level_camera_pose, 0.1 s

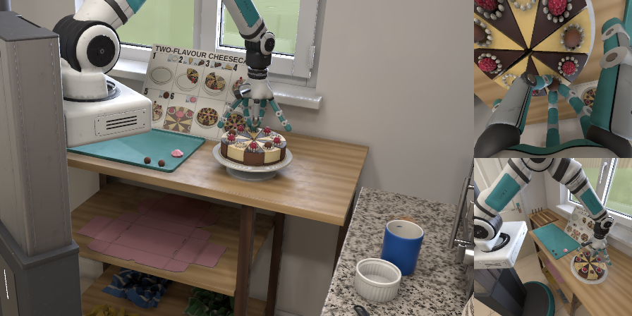R 88 602 1612, 0 100 0, -3 0 100, 17, tips 0 -16 147, 101 -33 138, 10 13 147, -10 13 147, -102 -33 139. Base. Camera 727, 2 41 91, 100 -6 0
R522651653500600500497500600017t500500500i500500500m500500500r500500500l500500500 B500500500

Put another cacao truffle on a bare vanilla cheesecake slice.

R522651653500600500497500600018t500499500i501500500m500501500r500501500
